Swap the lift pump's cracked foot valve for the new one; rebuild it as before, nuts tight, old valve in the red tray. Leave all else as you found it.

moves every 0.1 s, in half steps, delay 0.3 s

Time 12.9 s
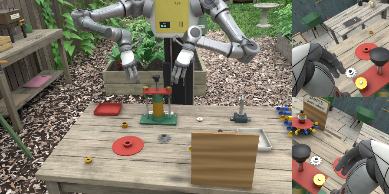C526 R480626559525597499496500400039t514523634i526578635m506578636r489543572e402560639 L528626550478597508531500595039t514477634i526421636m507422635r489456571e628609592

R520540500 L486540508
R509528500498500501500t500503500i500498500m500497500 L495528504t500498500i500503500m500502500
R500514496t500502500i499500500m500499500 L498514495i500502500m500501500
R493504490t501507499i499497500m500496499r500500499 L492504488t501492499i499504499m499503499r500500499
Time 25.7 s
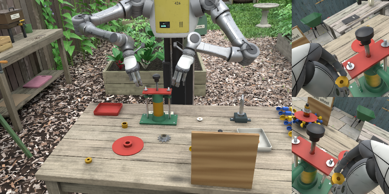C526 R482635569524597499497499400021t516533634i526571635m507570635r489546560e399567645 L531635561477597506531501595021t516467633i526431635m506429635r489453560e635616602

R479600531t501519494 L530600524t501480494e527522560
R489604518t501519494m499491496 L517604514t501480493e511526552
R496602511t501519494 L508602507t501480493e496530546
R498586505t502519494 L503588503498500501500t501481493e490526535
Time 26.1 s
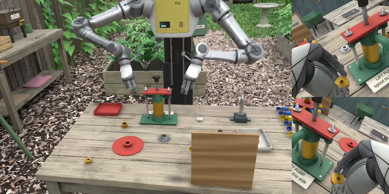C526 R473655583523597498497499400021t516533634i526571635m507570635r489546560e395575657 L544655571477597505531503595021t516467634i526431635m506429635r489453560e647622618

R499570503t501519494m500492497 L501570502t501481494e487520525
R501548502t501519494 L501548502t501481494
R501532502498500501500t501514496i499492498m500494498 L501532502t501485496i499507498m500507497
R501516502t500505499i500497499m500498499 L501516502t500495499i500502499m500503499
